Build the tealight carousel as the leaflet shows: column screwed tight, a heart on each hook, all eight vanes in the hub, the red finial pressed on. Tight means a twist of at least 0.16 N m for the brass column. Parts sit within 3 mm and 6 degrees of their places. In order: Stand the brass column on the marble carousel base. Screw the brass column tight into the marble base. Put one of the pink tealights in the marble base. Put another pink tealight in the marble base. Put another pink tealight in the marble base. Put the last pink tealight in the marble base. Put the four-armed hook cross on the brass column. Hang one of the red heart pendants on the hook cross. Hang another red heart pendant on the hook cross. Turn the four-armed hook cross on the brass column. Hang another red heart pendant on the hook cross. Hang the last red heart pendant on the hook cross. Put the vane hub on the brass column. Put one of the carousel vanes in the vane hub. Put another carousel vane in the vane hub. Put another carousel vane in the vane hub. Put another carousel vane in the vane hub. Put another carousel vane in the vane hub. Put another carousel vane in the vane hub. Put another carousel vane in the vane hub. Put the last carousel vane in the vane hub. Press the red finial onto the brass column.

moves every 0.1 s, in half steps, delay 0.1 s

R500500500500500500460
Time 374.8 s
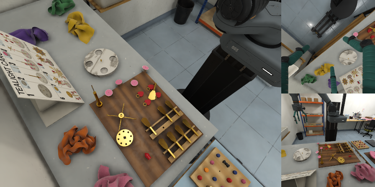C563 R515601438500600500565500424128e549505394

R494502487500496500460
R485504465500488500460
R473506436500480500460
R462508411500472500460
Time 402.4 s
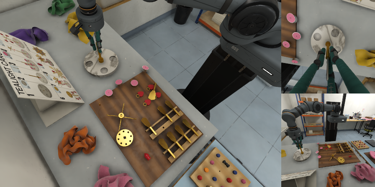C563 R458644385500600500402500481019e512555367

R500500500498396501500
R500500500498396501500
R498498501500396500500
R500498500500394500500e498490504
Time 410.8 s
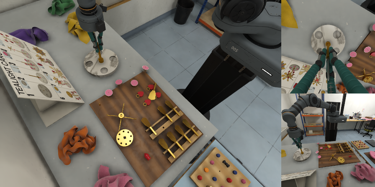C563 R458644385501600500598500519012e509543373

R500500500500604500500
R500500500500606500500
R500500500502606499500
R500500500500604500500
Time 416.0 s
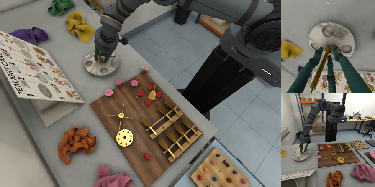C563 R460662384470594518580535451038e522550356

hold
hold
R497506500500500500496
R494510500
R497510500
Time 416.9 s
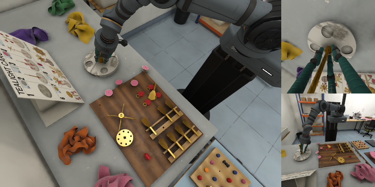C563 R459664384470594519579535451034e521552356

R500502500500500500486
hold
hold
hold
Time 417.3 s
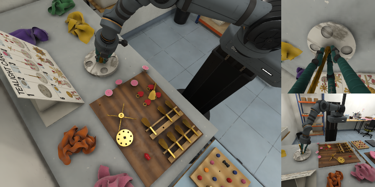C563 R459664384470594518580535451028e521552356

hold
hold
R497500500500500500490
hold
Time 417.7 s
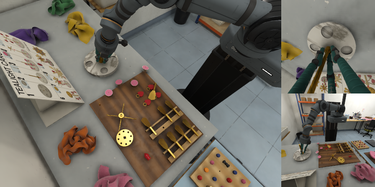C563 R459664384470594518580535451027e521552356

hold
hold
hold
R497500500501514502500
R497500500501528502500
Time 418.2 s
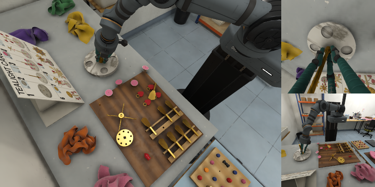C563 R459664384471594519579535450027e521552356

R496500498500534503500
R496500498497534503500
R496500498497534503500
R496500498500534503500
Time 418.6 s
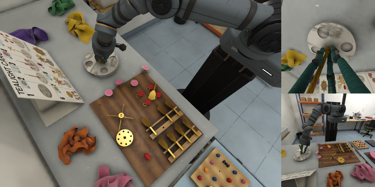C563 R459664384477594526566535433027e521557352

R500500500500488500500
hold
hold
hold
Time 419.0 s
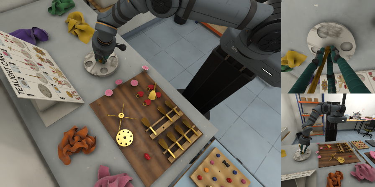C563 R459664384476594524566534434027e521556352

hold
R500500500503514500500
R499500498503528500500
R499502498501536502500
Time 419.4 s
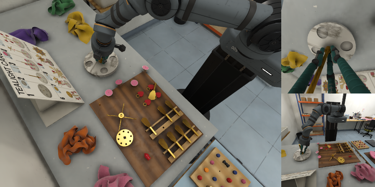C563 R459664384478594527562535430027e521557351

R499502498498538501500
R499502498498538501500
R500502497500538503500
R500502497500538503500
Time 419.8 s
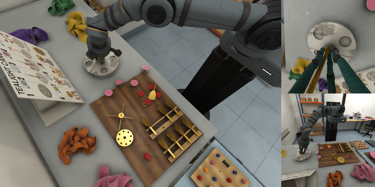C563 R459664384487594533538535415028e517563348

R499502496500536503510
R499504496498524501500
hold
hold
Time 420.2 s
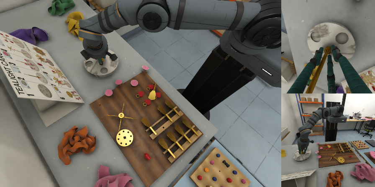C563 R459664383493594534523535409037e515566348

hold
hold
R504484483
R508464464500500500514
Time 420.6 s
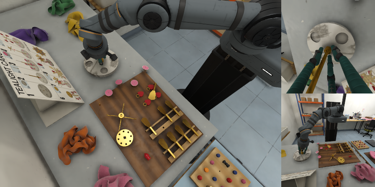C563 R459664383493594534523535409037e515566348

R518448447497502500500
R529438445490506498500
R546428443478514496500e529426488
R562420443466520492500
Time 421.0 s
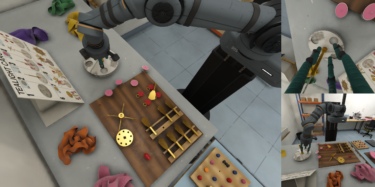C563 R464651371493595529520530407052e519555342

R566416442462522490500
R566418442461522489500
R559428449465518488500
R547442459472516490500
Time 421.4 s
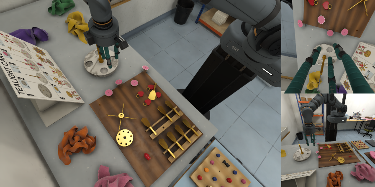C563 R479632358502600500504500400052e529533344

R533458471479512492500
R523474480486508493500
R511488491492504494500
hold
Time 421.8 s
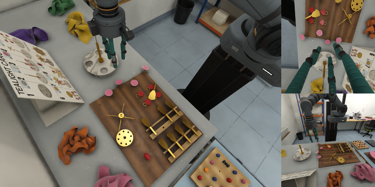C563 R484625353506599490498490401052e532528345

R500500500499500498500
hold
R500500500
R500508500e502512499
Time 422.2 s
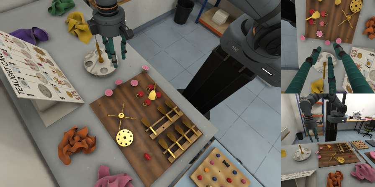C563 R484625353507599489498489401052e532528346

R500520500e504524499
R500532500e504532499
R500542500e500540500
R498546501e498542501
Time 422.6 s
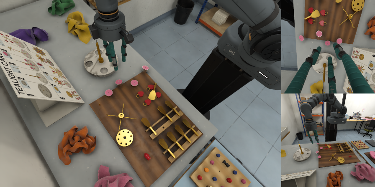C563 R484631353507599489498489401052e532533346

R500546500e498542501
R500546500e500544500
R499542498e502542499
R500540500e500542500
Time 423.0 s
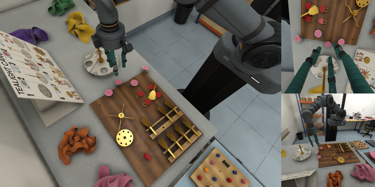C563 R484641353507599489498489401052e531542346

R500542500e500542500
R500542500e502542499
R500534500e500536500
R500534500e503534500
